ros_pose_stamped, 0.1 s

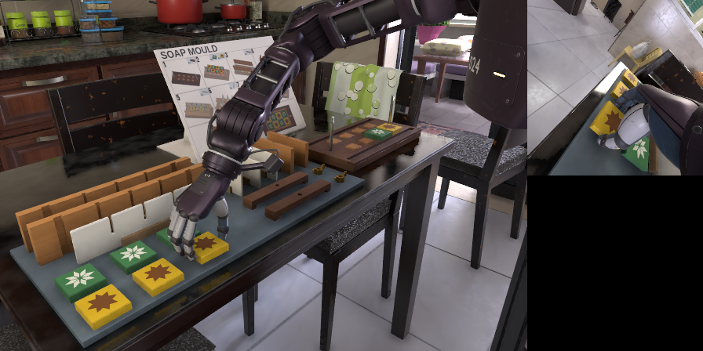R 468 -72 793, 0 0 -100, 65 76 0, 49, tips 14 8 105, 18 70 105, 3 70 105, -11 69 102, -23 66 92. Base. Camera 349 471 1166, 4 -91 -42, -100 -4 -1
pose: {position: {x: 0.4676, y: -0.0717, z: 0.7929}, orientation: {x: 0.345, y: 0.939, z: -0.002, w: 0.001}}
gripper: {position: 0.0489}
thumb: {thumb_x: 0.0137, thumb_y: 0.0085, thumb_z: 0.1046}
index: {index_x: 0.0176, index_y: 0.0702, index_z: 0.1052}
middle: {middle_x: 0.0030, middle_y: 0.0697, middle_z: 0.1050}
ring: {ring_x: -0.0107, ring_y: 0.0694, ring_z: 0.1022}
little: {little_x: -0.0231, little_y: 0.0665, little_z: 0.0917}
base: {forward: 0.0000, left: 0.0000, turn_left: 0.000}

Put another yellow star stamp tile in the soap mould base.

pose: {position: {x: 0.4567, y: -0.0889, z: 0.8231}, orientation: {x: 0.360, y: 0.933, z: 0.000, w: -0.006}}
gripper: {position: 0.0340}
thumb: {thumb_x: 0.0134, thumb_y: 0.0232, thumb_z: 0.1027}
index: {index_x: 0.0175, index_y: 0.0622, index_z: 0.1046}
middle: {middle_x: 0.0032, middle_y: 0.0644, middle_z: 0.1043}
ring: {ring_x: -0.0106, ring_y: 0.0671, ring_z: 0.1021}
little: {little_x: -0.0230, little_y: 0.0672, little_z: 0.0915}
base: {forward: 0.0001, left: 0.0001, turn_left: 0.000}
